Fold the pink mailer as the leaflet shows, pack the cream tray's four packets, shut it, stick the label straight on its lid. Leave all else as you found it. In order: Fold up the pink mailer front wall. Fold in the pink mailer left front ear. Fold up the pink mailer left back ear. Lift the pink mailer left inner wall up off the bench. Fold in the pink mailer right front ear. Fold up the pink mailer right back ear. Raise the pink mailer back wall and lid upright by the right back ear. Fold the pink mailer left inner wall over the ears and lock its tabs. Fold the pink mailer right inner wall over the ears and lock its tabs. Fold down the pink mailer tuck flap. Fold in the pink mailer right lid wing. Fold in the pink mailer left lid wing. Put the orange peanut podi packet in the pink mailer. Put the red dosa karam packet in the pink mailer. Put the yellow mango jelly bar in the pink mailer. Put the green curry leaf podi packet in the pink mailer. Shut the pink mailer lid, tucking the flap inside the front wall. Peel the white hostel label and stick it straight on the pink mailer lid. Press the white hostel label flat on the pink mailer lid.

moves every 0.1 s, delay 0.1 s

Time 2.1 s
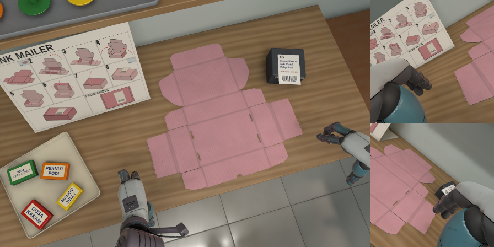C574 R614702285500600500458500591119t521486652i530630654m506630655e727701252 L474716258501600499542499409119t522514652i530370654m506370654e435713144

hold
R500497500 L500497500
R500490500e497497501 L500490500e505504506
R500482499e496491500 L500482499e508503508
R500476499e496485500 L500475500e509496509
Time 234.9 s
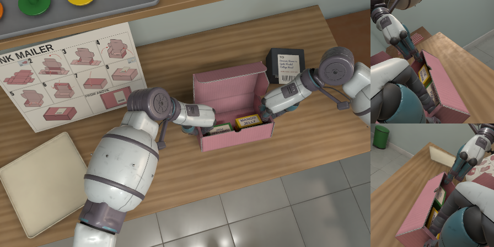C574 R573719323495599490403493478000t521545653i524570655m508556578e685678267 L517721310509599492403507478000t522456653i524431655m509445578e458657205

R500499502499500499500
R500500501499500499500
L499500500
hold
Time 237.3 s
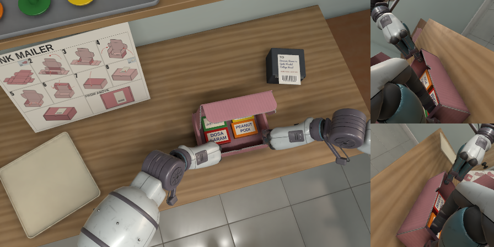C574 R576731310485591538403494476000t521544653i524573656m508556578e711682253 L520734298498591541402507480000t521458653i524429656m509445578e439658180

Rt500493500i499507499m500498503 Lt501507500i499491499m500501503
Rt500490500i499511499m500499505 Lt501510500i499489499m500501505
Rt500488500i499511500m500499510 Lt500511500i499488499m500501510
Rt500488500i499510500 Lt500511500i499489500m500499507
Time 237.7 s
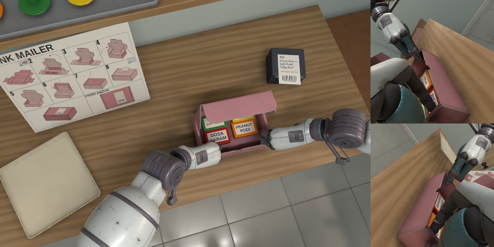C574 R576731310485591538403494476011t522536653i523581654m508555582e711682253 L520734298498591541402507480013t522466653i523420655m509446582e439658180

Rm500500504 Lm500500504
Rt500496500m500500503 Lt500504500i499496500m499500503
Rm500500503 Lt500501500m499500505
Lt500499500m500500503
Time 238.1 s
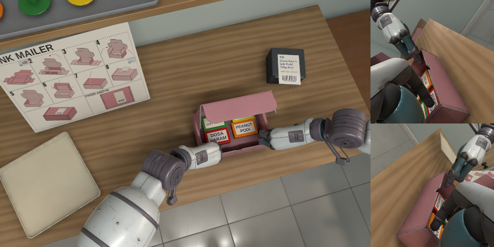C574 R576731310485591538403494476025t521527653i523589655m508554589e711682253 L520734298498591541402507480026t522474653i522411655m509446589e439658180

Rm500500503 L500499500m500500503
R500498500 L500498500
R500495500 L500495500
R500491500 L500491499
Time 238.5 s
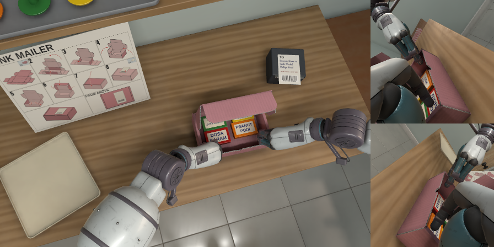C574 R576731310485591538403494476025t521527653i522589655m509554592e711682253 L520733298498591541402507481025t522473653i522410655m508446593e439658179

R503483499499501501500 L498483497499499499500e498492495
R508476499496503503500 L493477494498497496500e495492489
R519474503490508508500e518493489 L482475493495493489500e491500481
R528477508485512512500e526496482 L472477494492488483500
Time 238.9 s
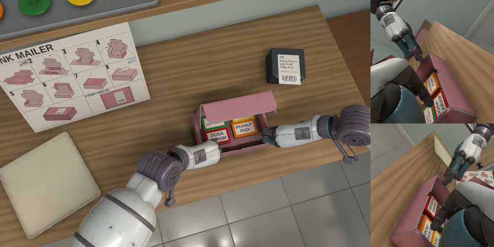C574 R578723310483592535403490479025t521527653i522589655m509554593e713680253 L518725296501592539403510477025t522473653i522410655m508446593e438655177

R531481513482515514500 L467480498490485479500
R529486515481516514500 L467484501489485478500
R521487520481516515500 L472487509489485478500
R511487524481516515500 L479487517489485478500
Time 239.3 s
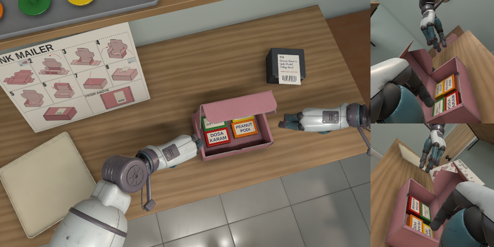C574 R590715314469594516405468506025t521527653i522589655m509554593e723680245 L505717295522594527417532455025t522473653i522410655m508446593e433660167

R502487528481516515500 L486487525489484478500
R496488531481516515500e493505505 L490487530490484478500e505522511
R493488532481516515500e490504507 L492488532490484479500e506532513
R490489531482515514500e489505508 L494489532490485479500e508535513
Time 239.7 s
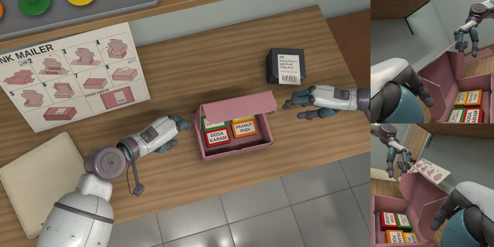C574 R590708326450587499419454537025t521527653i522589655m509554593e723683244 L501711306545587520443546432025t522473653i522410655m508446593e434667169

R482490526483515513500 L504489531491485480500e509528516
R473491519485514512500 L515490529492487482500e509520514
R469494507492509508500 L526493520496492489500e508513513
R470498496 L528498511499496496500e506506510
